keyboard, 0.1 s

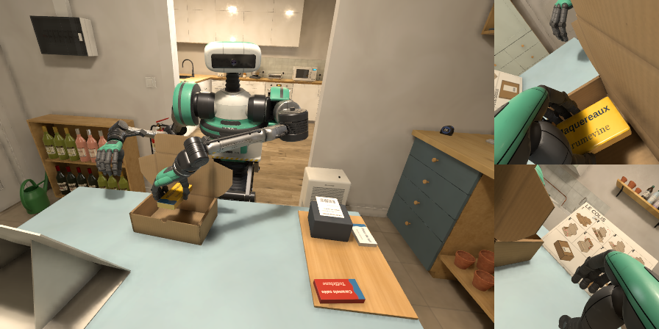R -486 420 777, 11 87 -48, 21 -50 -84, 47, tips 15 16 124, 21 78 125, 4 78 126, -13 78 122, -28 81 109. L -217 412 626, 2 98 19, 97 3 -26, 53, tips 16 -13 125, 21 -81 126, 4 -81 125, -13 -81 122, -28 -85 109. Base. Camera 1341, 2 43 90, 100 -4 0

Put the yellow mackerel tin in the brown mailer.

R> x1 L> a11 f18 w4 x15
